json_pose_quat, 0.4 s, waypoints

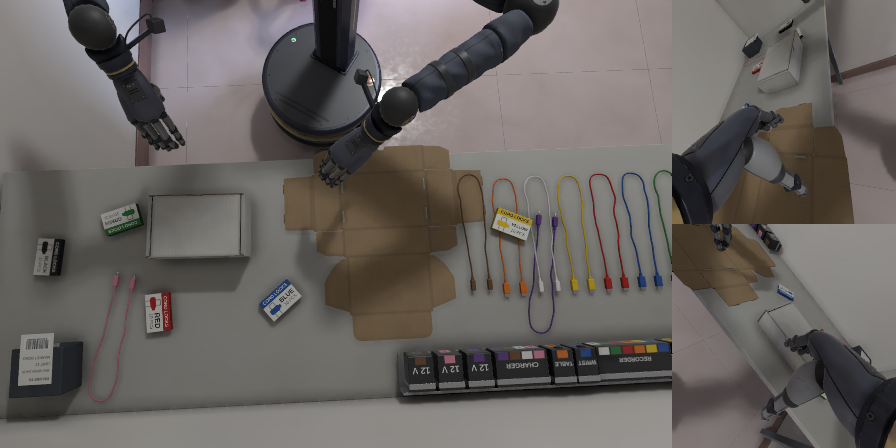R 617 -18 972, 0 1 -100, 58 82 0, 96, tips 15 -12 123, 21 106 124, 4 106 125, -13 107 122, -28 104 102. L 482 366 922, 1 -1 -100, -88 47 -2, 96, tips 15 12 123, 21 -106 124, 4 -106 125, -13 -107 122, -28 -104 102. Base. Camera 734 482 1778, -13 -6 -99, -50 86 1
{"right": {"position": [0.617, -0.018, 0.972], "rotation": [0.002, -0.304, -0.953, -0.003], "gripper": 0.096, "thumb": [0.015, -0.012, 0.123], "index": [0.021, 0.106, 0.124], "middle": [0.004, 0.106, 0.125], "ring": [-0.013, 0.107, 0.122], "little": [-0.028, 0.104, 0.102]}, "left": {"position": [0.482, 0.366, 0.922], "rotation": [0.003, -0.516, 0.856, -0.009], "gripper": 0.096, "thumb": [0.015, 0.012, 0.123], "index": [0.021, -0.106, 0.124], "middle": [0.004, -0.106, 0.125], "ring": [-0.013, -0.107, 0.122], "little": [-0.028, -0.104, 0.102]}, "base": [0.000, 0.000, 0.000]}

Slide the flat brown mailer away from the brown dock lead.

{"right": {"position": [0.615, -0.018, 0.973], "rotation": [0.001, -0.304, -0.953, -0.003]}, "left": {"position": [0.481, 0.366, 0.923], "rotation": [0.004, -0.516, 0.856, -0.009]}, "base": [-0.103, -0.005, 0.110]}
